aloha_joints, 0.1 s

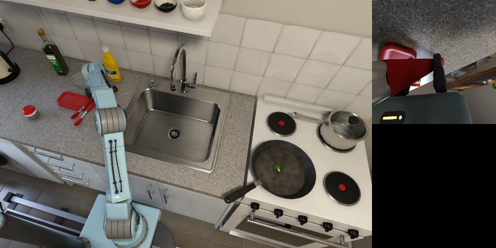R joints -14 40 28 68 -30 93 -127, 548 324 1004, -19 18 -97, -69 -72 0, 35. Torso joints 430. Base. Camera -60 -276 1918, 54 12 -83, 24 -97 1
[-0.251, 0.691, 0.481, 1.194, -0.528, 1.628, -2.215, 0.48, 0.430, 0.000, 0.000, 0.000]

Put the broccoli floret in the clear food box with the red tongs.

[-0.288, 0.664, 0.469, 1.136, -0.583, 1.719, -2.222, 0.47, 0.430, 0.000, 0.000, 0.000]
